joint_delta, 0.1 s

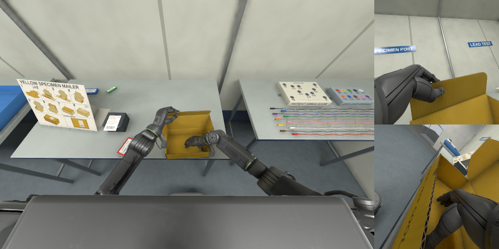R joints 18 21 -48 77 61 -49 -57, 416 -40 792, 2 4 -100, 20 98 4, 81, tips 11 -12 102, 18 89 104, 2 90 105, -10 90 102, -23 88 86. L joints -7 23 -24 118 4 -8 42, 472 51 1064, 58 -66 -48, -67 -5 -74, 0, tips 19 -37 103, 21 -47 107, 2 -43 105, -11 -40 103, -23 -40 92. Torso joints 872. Base. Head 0 57. Camera 115 1 1528, 54 0 -84, 0 -100 0

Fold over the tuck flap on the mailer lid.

R501494500480510504485494t502506501i501500500m501491502l499500500 L474460507400443707442501t497485493i496517494m501506497r501504498l500500500 T498 B500500500
